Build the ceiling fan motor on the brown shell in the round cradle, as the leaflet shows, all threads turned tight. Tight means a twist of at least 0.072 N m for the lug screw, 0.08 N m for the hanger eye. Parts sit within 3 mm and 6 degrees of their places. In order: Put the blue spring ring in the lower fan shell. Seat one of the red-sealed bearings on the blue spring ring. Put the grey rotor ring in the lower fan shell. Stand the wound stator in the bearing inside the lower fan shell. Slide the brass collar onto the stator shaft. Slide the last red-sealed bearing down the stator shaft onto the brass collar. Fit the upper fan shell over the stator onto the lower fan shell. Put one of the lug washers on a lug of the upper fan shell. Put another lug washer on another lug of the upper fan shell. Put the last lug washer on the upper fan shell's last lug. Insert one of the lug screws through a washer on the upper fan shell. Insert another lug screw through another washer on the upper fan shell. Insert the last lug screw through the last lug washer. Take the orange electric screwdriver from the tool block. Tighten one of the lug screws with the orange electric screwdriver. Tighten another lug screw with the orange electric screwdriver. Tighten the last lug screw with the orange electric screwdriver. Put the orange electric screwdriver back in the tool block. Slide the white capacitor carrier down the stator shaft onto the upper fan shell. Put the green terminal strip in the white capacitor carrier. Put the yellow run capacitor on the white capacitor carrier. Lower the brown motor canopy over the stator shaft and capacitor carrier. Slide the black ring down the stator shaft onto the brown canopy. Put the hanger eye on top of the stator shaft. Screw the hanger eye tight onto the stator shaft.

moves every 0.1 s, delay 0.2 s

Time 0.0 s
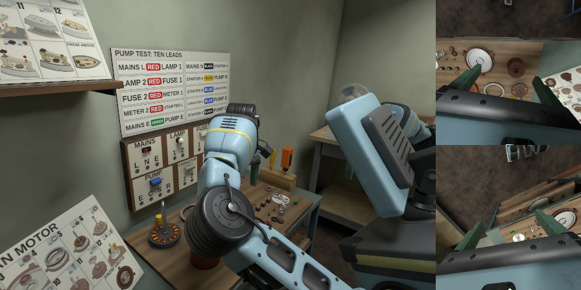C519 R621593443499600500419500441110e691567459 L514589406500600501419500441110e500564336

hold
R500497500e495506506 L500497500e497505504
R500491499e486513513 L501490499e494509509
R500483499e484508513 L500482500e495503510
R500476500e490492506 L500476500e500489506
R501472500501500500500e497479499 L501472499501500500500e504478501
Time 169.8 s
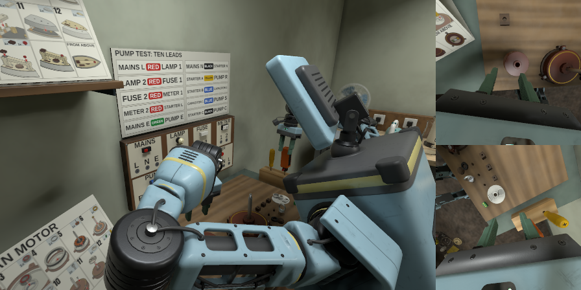C519 R579606521487598487433500574048e660570516 L483611405486597522584500555045e474564319

R494520477493457503496
R495521479493457502500
R497523481493457501500e478502505
R498526483493457500500
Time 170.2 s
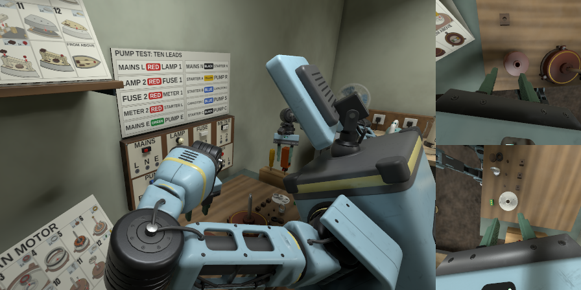C519 R576614511495596473402501520040e654573519 L483611405486597522584500555045e474564319

R499528487494458499500
R501532491494457498500
R503535496494458497500
R504538499495459496500e473513503
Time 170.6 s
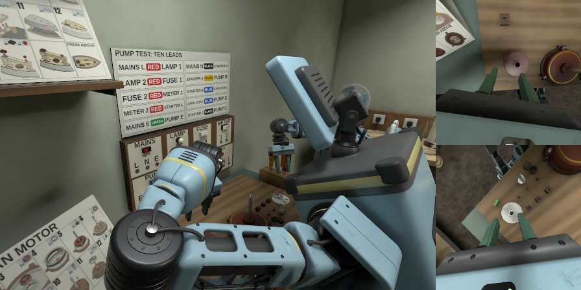C519 R575625504516593468410500457040e642576521 L483611405486597522584500555045e474564319

R504539501496463496500e473510501
R503532502498476497500e482509500
R500522501499490500500e492508500
R501517500
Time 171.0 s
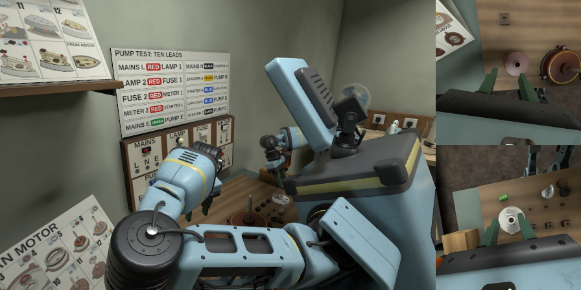C519 R577640504536590475443500418040e633580522 L483611405486597522584500555045e474565319

R500508500
R500502500501500500500
hold
hold
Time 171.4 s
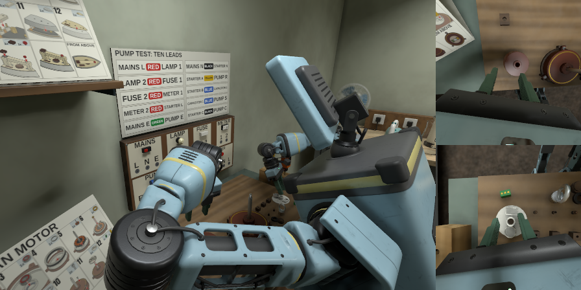C519 R577647504538590478451499413040e631583522 L483611405486597522584500555045e474564319

R500500500
R500501500
R499503500
R498506500500501500500
R497509500
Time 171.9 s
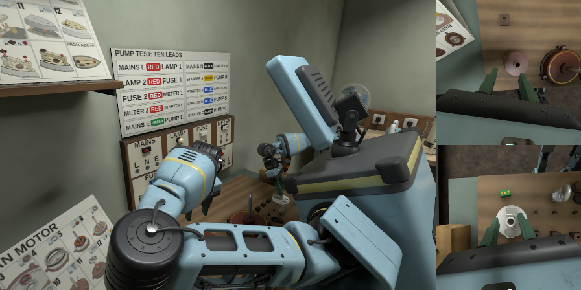C519 R577648504539590479451500413040e631583522 L483611405486597522584500555045e474564319

R497511501
R498510501
R500509500
R500507500
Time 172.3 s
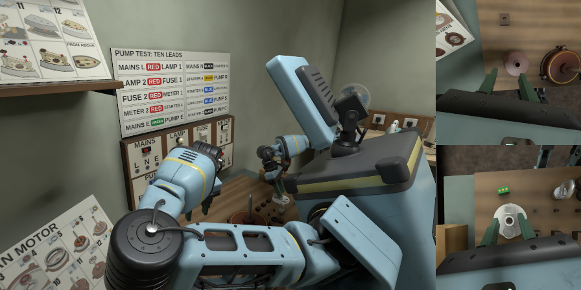C519 R576651504539590478450500413040e630585522 L483611405486597522584500555045e474564319

R500506500
R500505500
hold
R500501500
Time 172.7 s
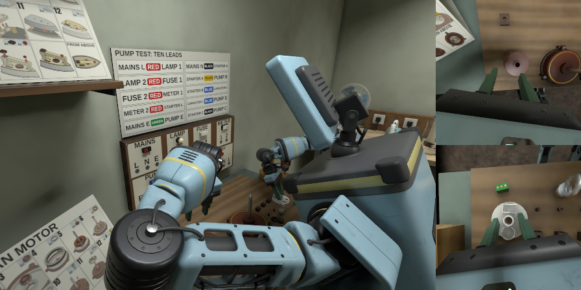C519 R576654504538590478450500413040e629586522 L483611405486597522584500555045e474564319

R500500500500500500460
hold
hold
hold
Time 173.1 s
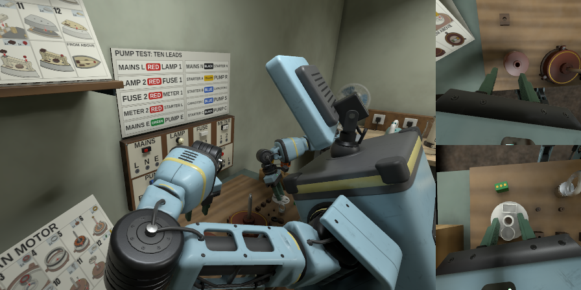C519 R576655504538590478450500413032e629587522 L483611405486597522584500555045e474564319

hold
hold
R500493500
R500483500500502500500
R499465499500509500500
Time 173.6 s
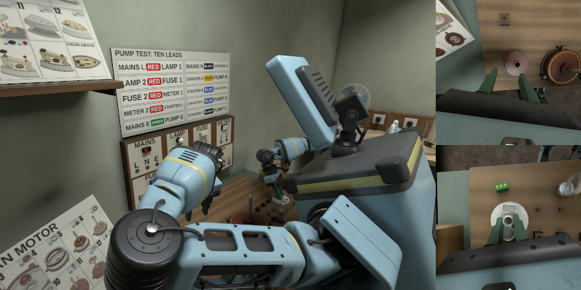C519 R576654504539590478450500413022e629586522 L483611405486597522584500555045e474564319

R497450497500516500500e512480500
R492443491500523500500e509476499
R486444482500527500500e504476498
R476452470500530500500e496480498
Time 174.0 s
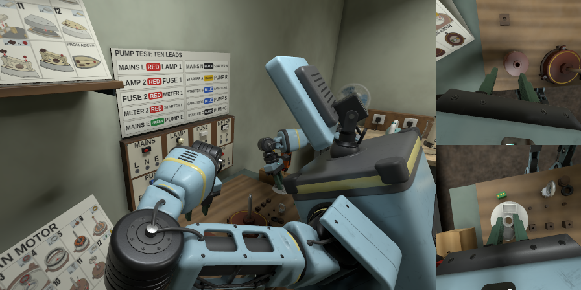C519 R575638503534590472437500423022e632581522 L483611405486597522584500555045e474565319

R468464459500532500500e490484497
R463473453500534500500e486486497
R461478451500535500500e483485496
R460482450499535500500e482484495
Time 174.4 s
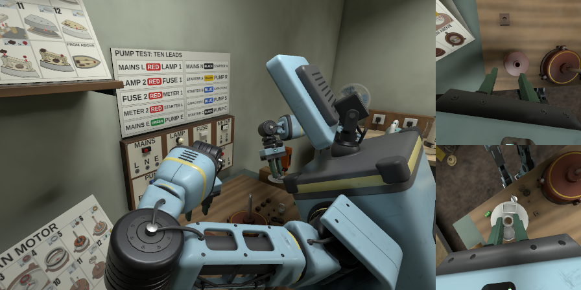C519 R562618486516590460406501465022e630571520 L483611405486597522584500555045e474564319

R459484449500534501500e478482493
R459486450500532501500e474479490
R459487450500530501500e470477487
R461490452500526501500e468476484
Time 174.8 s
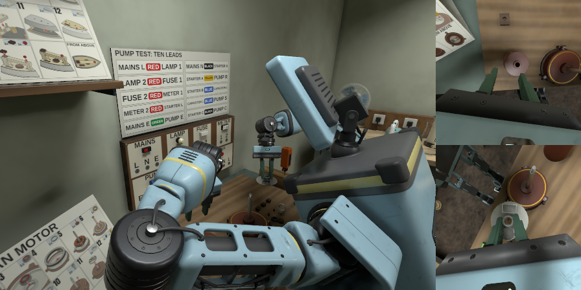C519 R545610465495590457401501514022e620562517 L483611405486597522584500555045e474564319

R465493457500521501500e466478481
R476501470500513501500e476486486
R487509484500506501500
R495510495
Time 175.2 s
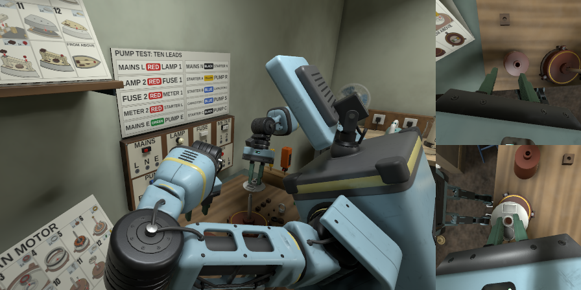C519 R531608447482590460410501543022e606554510 L483611405486597522584500555045e474564319

R499507499
R500504500
hold
hold
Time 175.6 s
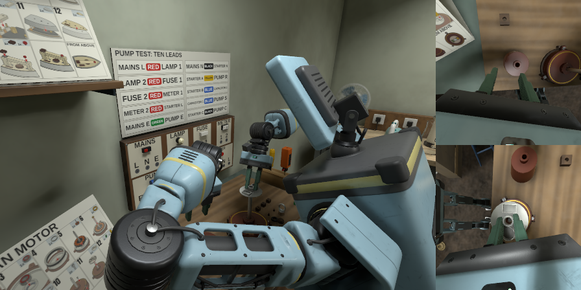C519 R530611446481590460410501545022e605554510 L483611405486597522584500555045e474564319

hold
R500502500
R499504500
R499508500
R500511500
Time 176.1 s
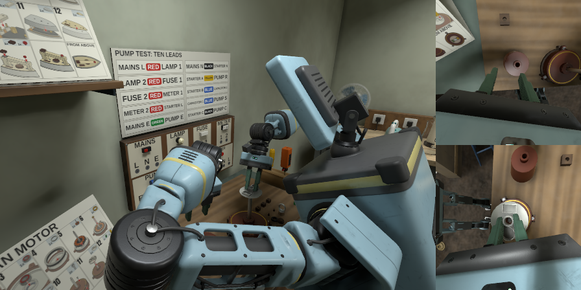C519 R530612446481590460410501544022e605555510 L483611405486597522584500555045e474564319

R501513500
R500514500
R500518500
R500522499
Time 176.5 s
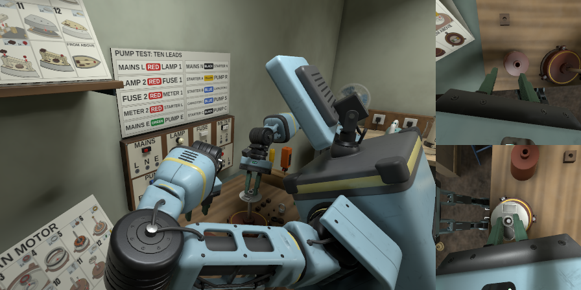C519 R530617446481590460410501544022e604557511 L483611405486597522584500555045e474564319

R500526500
R501528500e495510501
R501530500e495510501
R500530500e494512501
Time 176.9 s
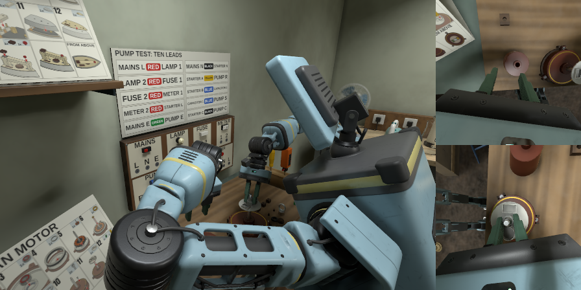C519 R530626446481590460410501544022e602561511 L483611405486597522584500555045e474564319

R500524500e495511501
R500516500e496507500
R500509500
R500504500
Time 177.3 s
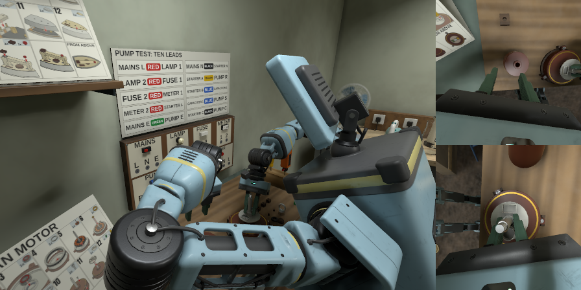C519 R530638446481590460410501545022e600566512 L483611405486597522584500555045e474564319

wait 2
R500501500
R500502500500500500510
R501502500500500500509
hold
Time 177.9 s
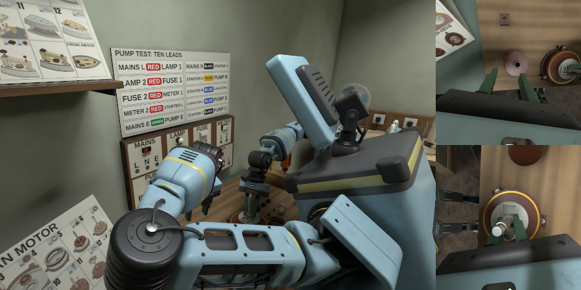C519 R530639446481590460410501545022e599567512 L483611405486597522584500555045e474564319

R500500500
hold
hold
R501494502 L497495497
R503485506 L493488493
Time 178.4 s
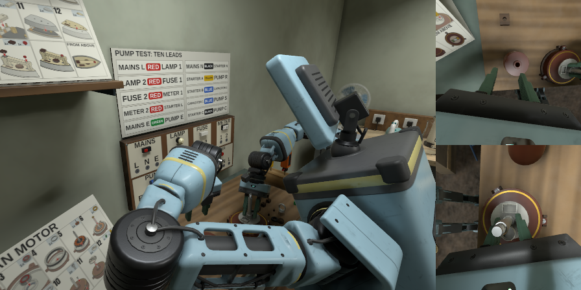C519 R530640446481590460410501545031e599567512 L483611405486597522584500555045e474564319

R506472512 L485476485
R510462519501501500500 L478469479
R518463526504508498500 L478474478e505509483
R527472532507517495500e538472502 L482484482
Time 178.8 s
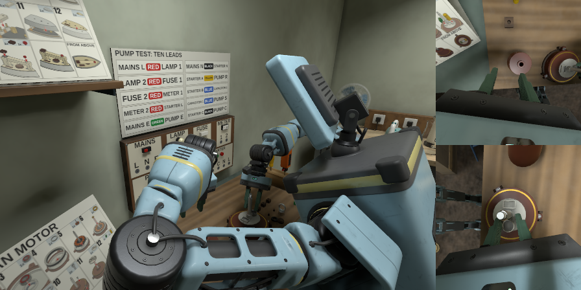C519 R533629451480590461411500545031e606563514 L477602399486597522584500555045e476565313

R537488536510526492500e540471499 L494497494
R544499538512531489504e540479500 L505506506
R548506538511534487500e535496503 L508509509
R548508537510536485505e529504504 L504506505
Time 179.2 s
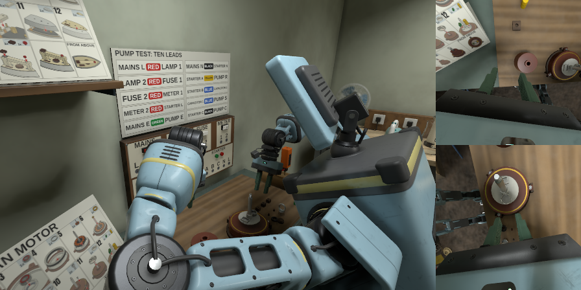C519 R545622463479595477427501568031e619554514 L473598395486597522584499555045e477567310

R547508535509537483500e524512506 L502503501
R547508532507537482504e523514506
R548510531504537481500e523515505
R549512531502537480500e525518505
